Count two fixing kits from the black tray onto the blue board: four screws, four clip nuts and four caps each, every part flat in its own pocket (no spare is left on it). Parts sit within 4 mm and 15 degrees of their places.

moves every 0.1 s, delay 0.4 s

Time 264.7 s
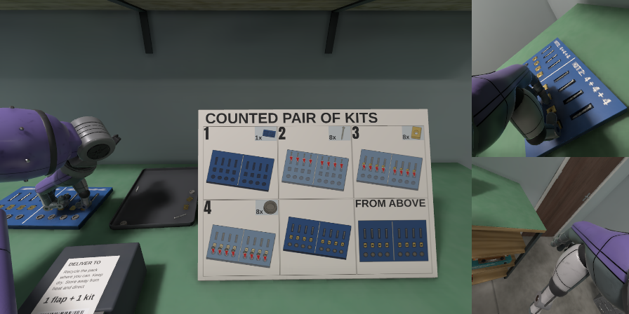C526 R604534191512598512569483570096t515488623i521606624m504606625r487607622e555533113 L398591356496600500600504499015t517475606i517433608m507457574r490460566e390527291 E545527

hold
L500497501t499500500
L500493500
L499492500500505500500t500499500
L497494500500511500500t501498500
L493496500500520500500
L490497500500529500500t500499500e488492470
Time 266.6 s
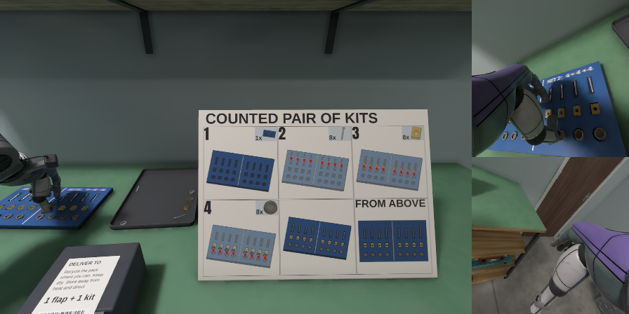C526 R604534191512598512569483570096t515488623i521606624m504606625r487607622e555533113 L387587357499600502521502402014t517474606i517432608m507457574r490460566e382521260 E545527

L500501500
hold
hold
hold
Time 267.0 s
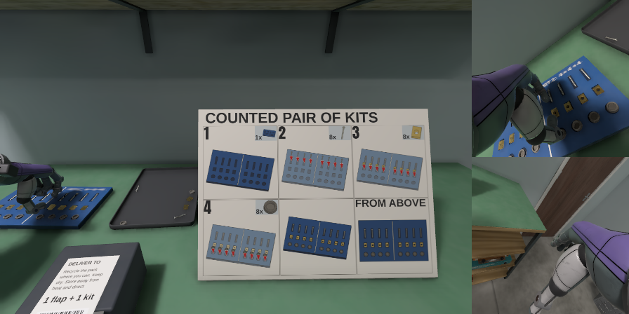C526 R604534191512598512569483570096t515488623i521606624m504606625r487607622e555533113 L385587357500600504498504400014t517474606i517432608m507457574r490460566e381525258 E545527

hold
hold
L499500499
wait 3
L500504501
L501507501
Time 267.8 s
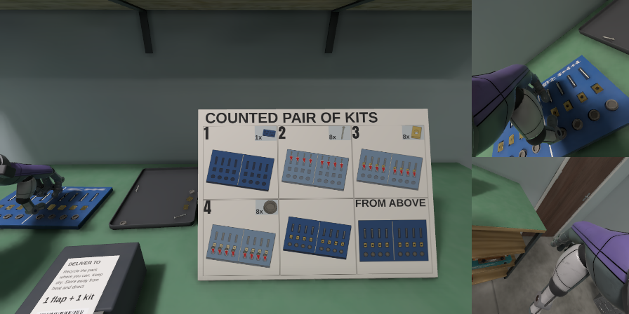C526 R604534191512598512569483570096t515488623i521606624m504606625r487607622e555533113 L385587357500600504499504400014t517474606i517432608m507457574r490460566e381525258 E545527

L501508501
L500506501
hold
L500501500
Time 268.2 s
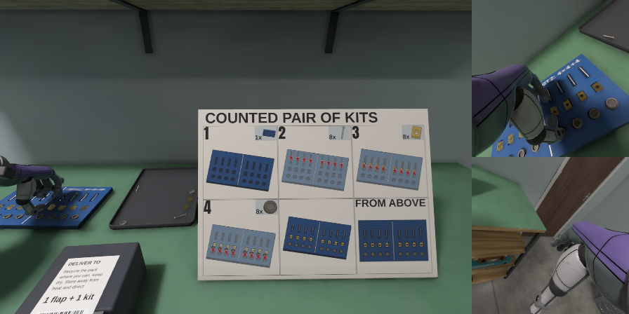C526 R604534191512598512569483570096t515488623i521606624m504606625r487607622e555533113 L385589357500600503499503400014t517474606i517432608m507457574r490460566e381526259 E545527

hold
hold
Lt500496500i500505500
hold
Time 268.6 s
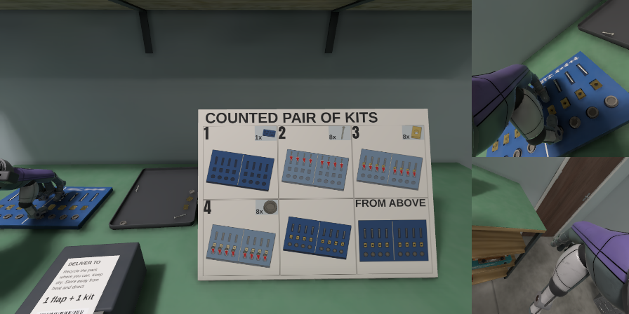C526 R604534191512598512569483570096t515488623i521606624m504606625r487607622e555533113 L385590357500600504499504400014t517474606i517432608m507457574r490460566e381526259 E545527

Lt500496500i500505500
Li500504500
Lt500498500
Lt500498500
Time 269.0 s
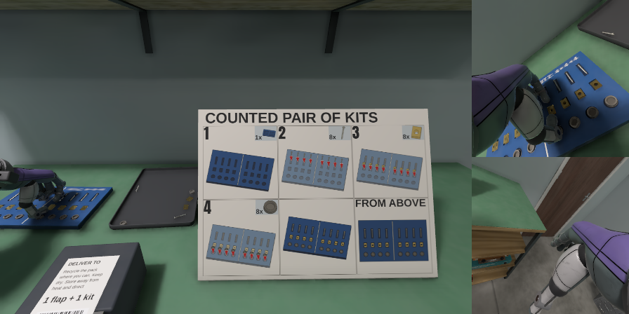C526 R604534191512598512569483570096t515488623i521606624m504606625r487607622e555533113 L385591357500600504499504400009t517471606i518436608m507457574r490460566e381526259 E545527

Lt500501499i500502499
Lt501498498i501504498m500500498r500500498
Lt500501500i500501500m499500500r500499500
Lt500498500i500501500m500500499r500500499
Lt500499501i500498501m500500501r500500501
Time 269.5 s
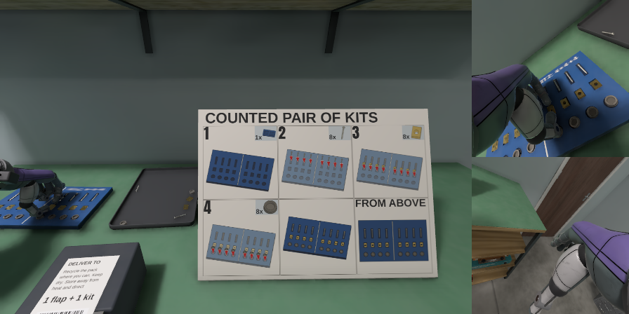C526 R604534191512598512569483570096t515488623i521606624m504606625r487607622e555533113 L385591357500600504499504400005t517468606i518440608m507457574r490460566e381526259 E545527

hold
hold
Lt500503500i499496500
Lt499508501i498491500
Lt499514501i498487500
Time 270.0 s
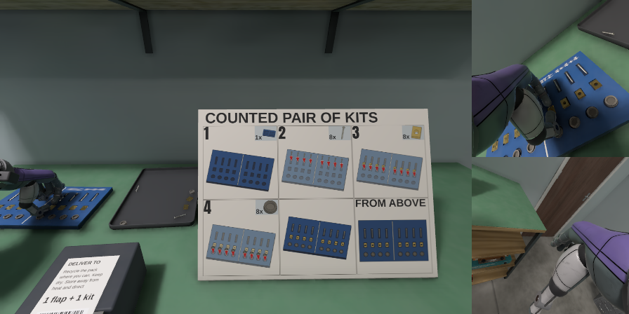C526 R604534191512598512569483570096t515488623i521606624m504606625r487607622e555533113 L385591357500600504499504400003t518466606i519440608m506457574r490460566e381526259 E545527

Lt498512502i498487500
Lt498510501
Lt498508500
hold
Lt499506500
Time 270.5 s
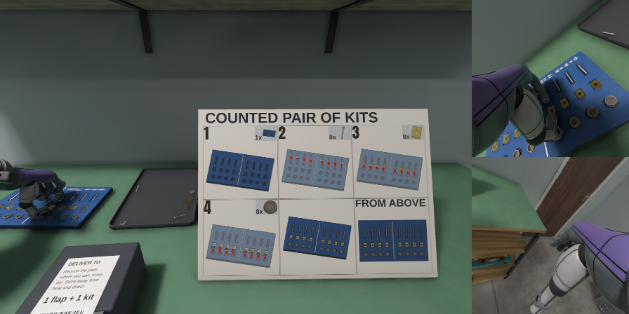C526 R604534191512598512569483570096t515488623i521606624m504606625r487607622e555533113 L385590357500600504499504400021t517478607i516427608m506457574r490460566e381526259 E545527

Lt500506499
Lt501506499
L499500498
L499497498t501506499
